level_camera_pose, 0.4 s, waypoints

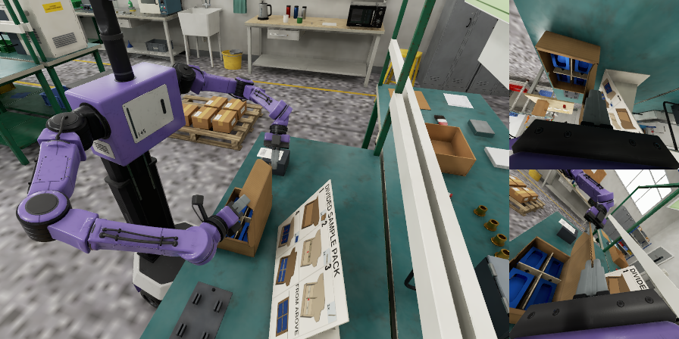R -35 573 553, 50 15 85, 55 -82 -18, 2. L 71 633 794, -13 77 -63, 98 -1 -20, 0. Base. Camera 820, 0 63 77, 100 0 0
R491643388550515585555418482002 L518658448487577437598499480000 B500500500

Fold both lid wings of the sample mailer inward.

R491652388553492584469406511000 L512659446502576436600500502000
